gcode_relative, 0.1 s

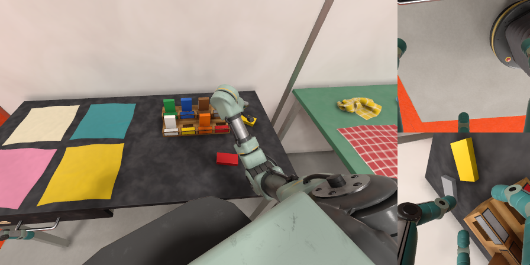R 529 -470 925, 33 -61 -72, 35 79 -51, 60, tips 0 -19 147, 41 23 147, -41 23 147. L 378 379 951, 0 0 -100, 0 -100 0, 142, tips 0 82 147, 71 -41 147, -71 -41 147. Base. Head -28 49. Camera 94 -36 1449, 58 -32 -75, -48 -88 0

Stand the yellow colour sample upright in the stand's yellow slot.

T1 G91 G1 X-1.2 Y-7.8 Z-2.8 A3.1 B0.3 C-2.8 S59.9
